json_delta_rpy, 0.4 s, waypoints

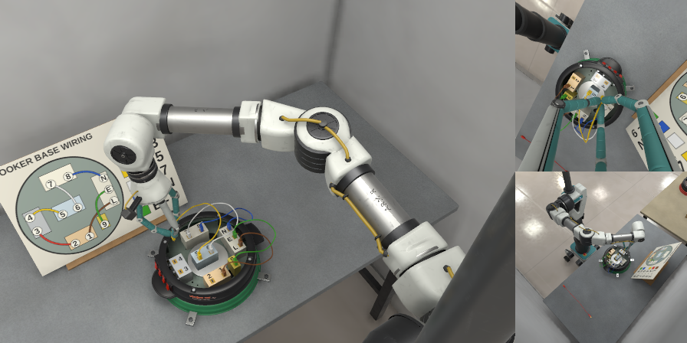R 572 57 183, -12 -11 -99, 98 12 -14, 2, tips 0 -7 199, 7 3 199, -7 3 199. Base. Camera -43 218 1127, 54 -34 -77, -52 -85 1

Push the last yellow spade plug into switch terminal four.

{"arm": {"position": {"x": -10.1, "y": 12.0, "z": -33.6}, "rotation": {"roll": 3.3, "pitch": 2.3, "yaw": 15.3}, "grip": 0.00, "thumb": {"thumb_x": 0.0, "thumb_y": 3.0, "thumb_z": -1.0}, "index": {"index_x": -6.1, "index_y": -2.4, "index_z": -1.7}, "middle": {"middle_x": 6.4, "middle_y": -3.6, "middle_z": -2.0}}}
